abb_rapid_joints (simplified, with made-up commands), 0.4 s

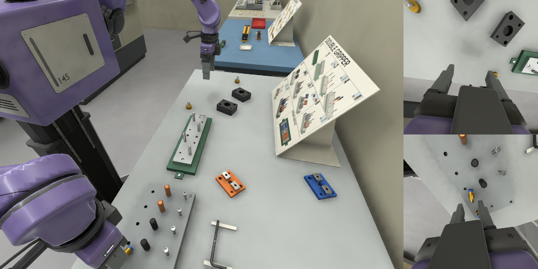R joints 142 77 27 120 -61 -89 -13, 416 -354 77, 0 0 -100, 97 -24 0, 34. L joints 157 7 -13 119 9 -43 -2, 427 343 122, 0 0 -100, 0 -100 0, 76. Torso joints 771. Base. Camera 606 -409 471, -20 71 -68, 96 27 0
T_ROB_R: MoveAbsJ [141.6,76.7,27.2,120.3,-60.8,-88.8,-12.7], v10, fine, tool0;
T_ROB_R: g_MoveTo 34.0;
T_ROB_L: MoveAbsJ [157.2,7.2,-13.5,119.2,9.1,-42.7,-2.4], v10, fine, tool0;
T_ROB_L: g_MoveTo 75.9;
Set_torso [771.4];
Set_base [0.0,0.0,0.0];

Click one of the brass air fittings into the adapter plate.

T_ROB_R: MoveAbsJ [138.8,74.5,26.9,119.1,-62.7,-84.4,-9.8], v30, fine, tool0;
T_ROB_L: MoveAbsJ [157.1,7.2,-13.5,119.1,9.1,-42.8,-2.3], v10, fine, tool0;
